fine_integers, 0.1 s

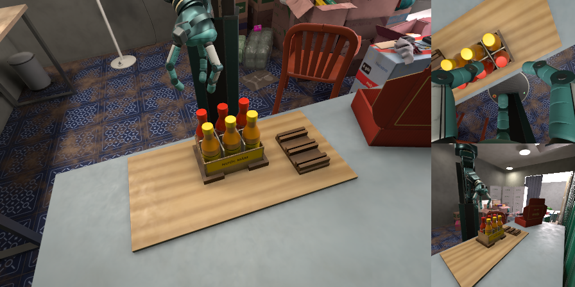R 440 27 1084, 25 -4 -97, -58 -80 -12, 69, tips 0 -43 153, 37 21 153, -37 21 153. Base. Camera 913 137 1398, -65 -12 -75, -8 99 -8
44019,2675,108377,-29197,9699,-3900,6931,0,-4321,15279,3724,2150,15254,-3694,2132,15266,0,0,0

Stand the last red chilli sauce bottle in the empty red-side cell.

43871,2676,108791,-29212,9709,-3837,7007,0,-4313,15255,3741,2146,15233,-3753,2124,15222,-16,0,3
